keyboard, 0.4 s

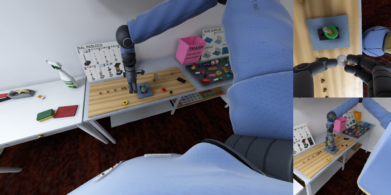R -98 538 492, -1 100 -1, 14 0 -99, 19, tips 0 -23 159, 15 21 161, -15 17 160. Base. Camera 637, 0 79 61, 100 0 0

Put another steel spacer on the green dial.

> d43 r38 w36 x15
